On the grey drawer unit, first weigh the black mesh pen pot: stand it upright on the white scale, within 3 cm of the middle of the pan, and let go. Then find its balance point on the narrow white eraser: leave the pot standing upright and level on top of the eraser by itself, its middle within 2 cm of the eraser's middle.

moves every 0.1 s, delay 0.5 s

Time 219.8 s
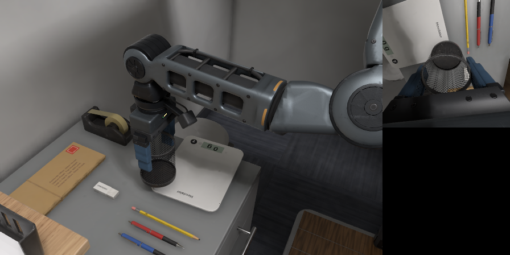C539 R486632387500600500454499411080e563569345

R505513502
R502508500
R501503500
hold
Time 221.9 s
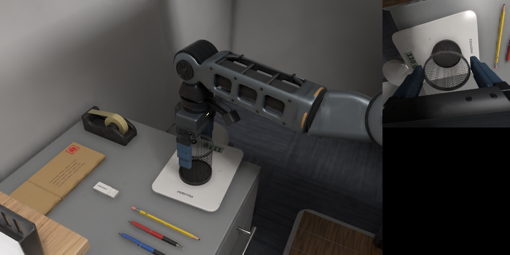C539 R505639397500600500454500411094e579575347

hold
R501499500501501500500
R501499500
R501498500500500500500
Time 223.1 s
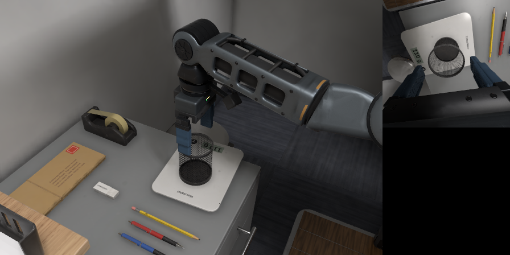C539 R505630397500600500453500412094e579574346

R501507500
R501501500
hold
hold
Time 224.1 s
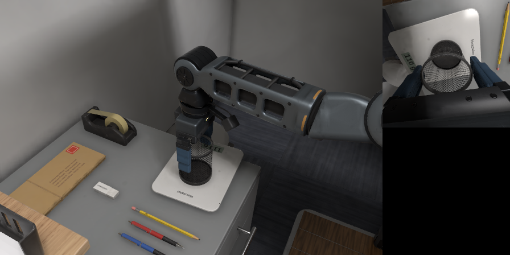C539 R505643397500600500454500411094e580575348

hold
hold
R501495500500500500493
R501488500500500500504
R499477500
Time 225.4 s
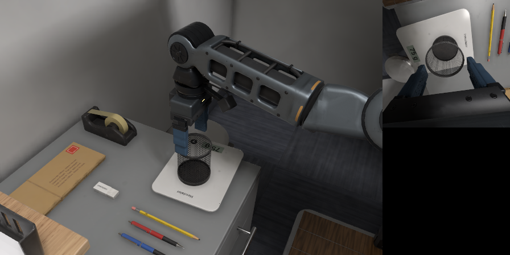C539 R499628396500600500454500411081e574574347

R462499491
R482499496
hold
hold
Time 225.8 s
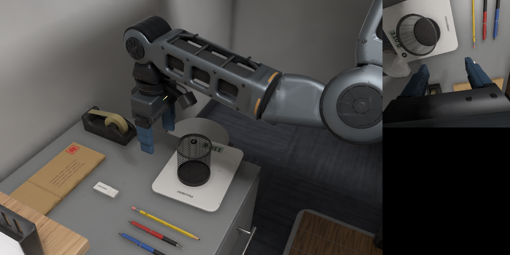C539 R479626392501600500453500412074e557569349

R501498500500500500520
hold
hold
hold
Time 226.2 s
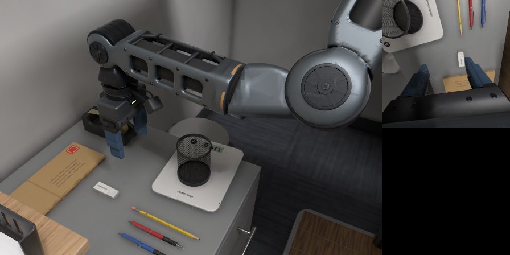C539 R469627390500600500453500412074e549565349

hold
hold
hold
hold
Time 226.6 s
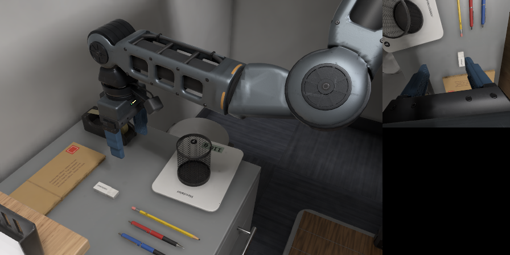C539 R469626389500600500453500412074e549565349

hold
R507499502
R515500503
R527502505
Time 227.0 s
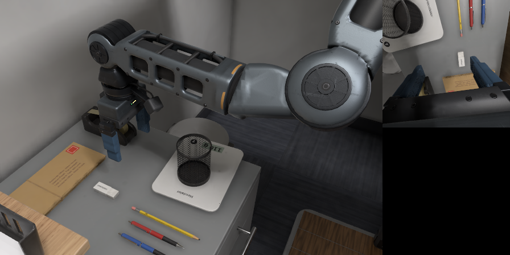C539 R469626389500600500453500412094e549565349

R538503507
R546503509
R548504510500499500500
R549507510
R548510509500500500500
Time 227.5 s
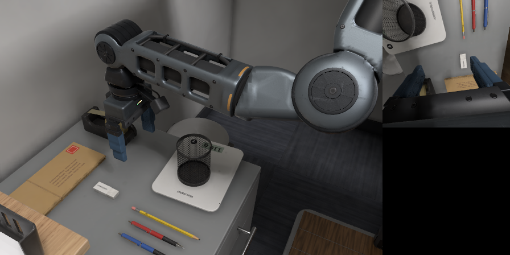C539 R475627391500600500453500412094e554568349

R535518506
R518527503
R507527501
R503520500
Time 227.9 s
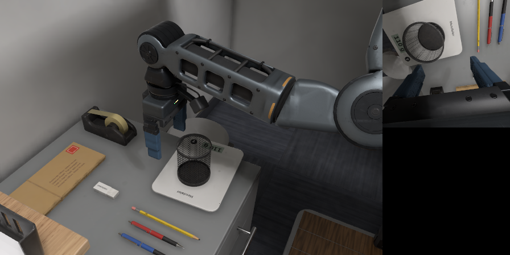C539 R494630395500600500454500411094e572574349

R501510500
hold
hold
hold
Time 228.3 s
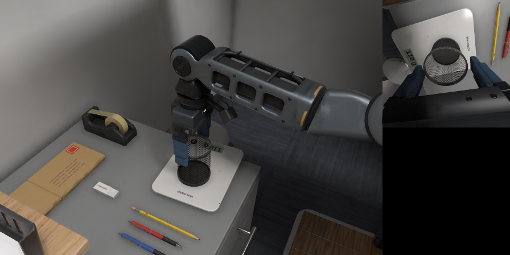C539 R503640397500600500454500411094e580576350

hold
R501499500500500500481
hold
hold
hold
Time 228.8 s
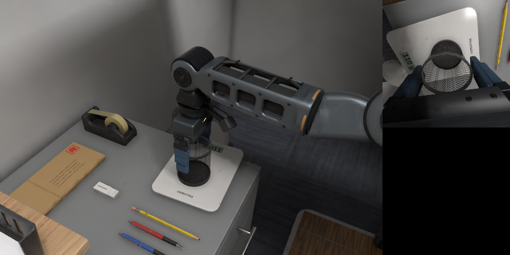C539 R504643397500600500454500411094e580576350

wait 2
R501495500
R501487500500500500493
R499476499e496496494
R494463498
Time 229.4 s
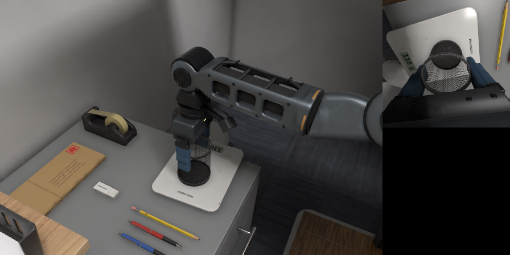C539 R504643397500600500454500411080e580576350

R484460496
R467471493
R453485491499500500504e460492504
R447494489e454487502
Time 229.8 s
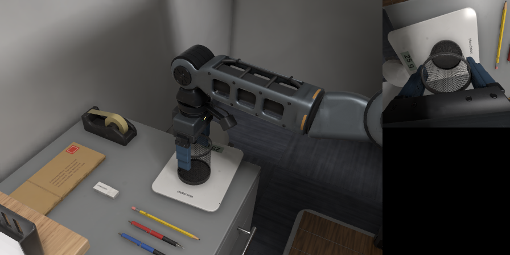C539 R504640397500600500454500411080e580576349

R446498488e454483500
R445499488
R445499489
R448499489
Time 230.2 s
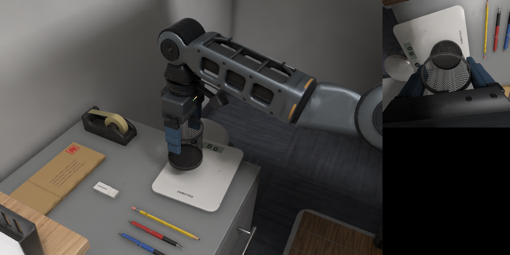C539 R493627394501600500454501411080e568573350

R455498490
R466498493
R479498496
R491498497
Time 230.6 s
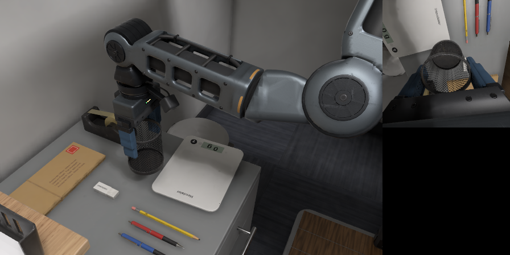C539 R470627389501600500454500411080e548565350

hold
hold
R501498500
R500501500
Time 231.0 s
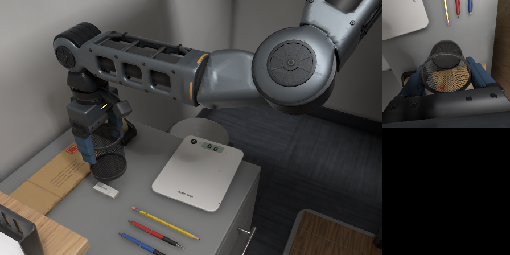C539 R454627386501600500454500411080e537559352

R499508501
R500518501
R501528501
R501531500
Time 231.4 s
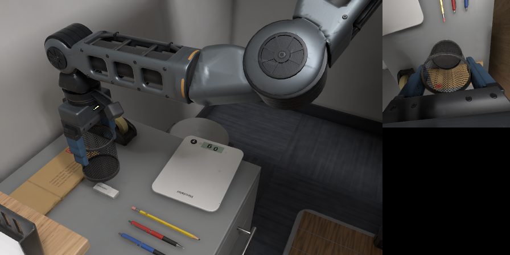C539 R451627385500600500454500411080e535558353

R501526501500501500500
R501518500
R501511500
R501506500
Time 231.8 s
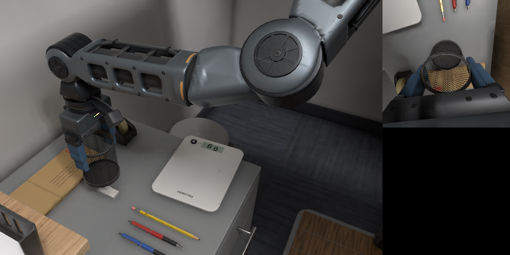C539 R451635385500600500454500411080e534559355

hold
hold
R501500500500500500514
R501499500
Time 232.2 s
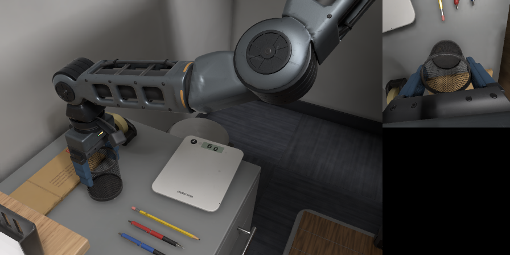C539 R451644385500600500453500412080e533560359

hold
R501498500
R501493500
R501484500e503501497
R501473500
R501465500
R500457500
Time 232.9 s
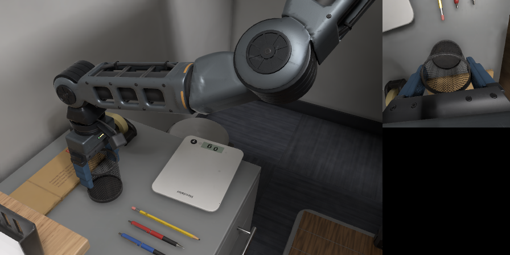C539 R450644385500600500453500412080e533560359

R501453500500499500500
R501455500
R501461500
R501470500
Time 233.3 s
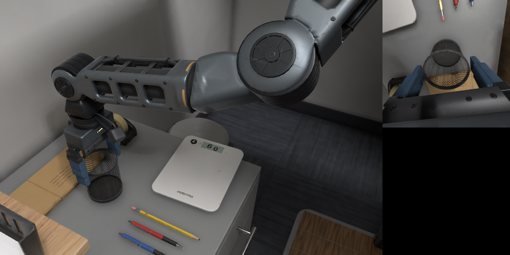C539 R451637386500600500453500412094e534559356

R501480500
R501489500
hold
hold
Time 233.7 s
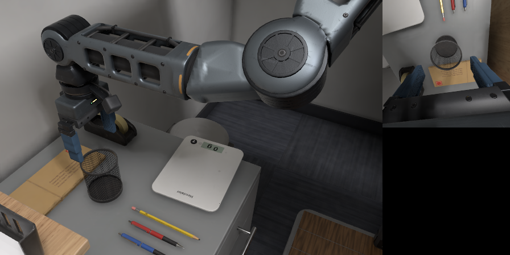C539 R450619385500600500453500411094e534555350

hold
hold
hold
hold
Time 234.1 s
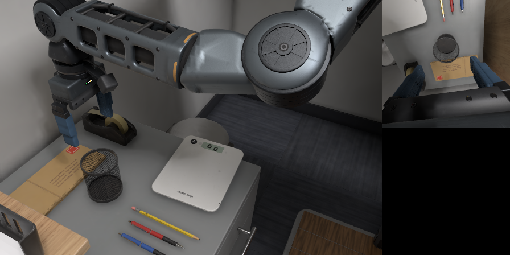C539 R451612385500600500454500411094e533553349

hold
hold
hold
hold
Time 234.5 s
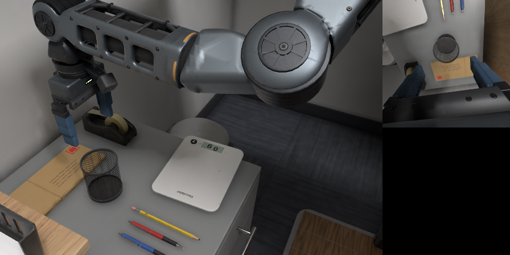C539 R451612385500600500454500411094e533553349

hold
hold
hold
hold
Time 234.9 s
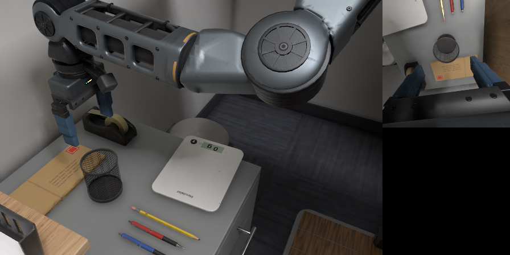C539 R451612385500600500454500411094e533553349

done
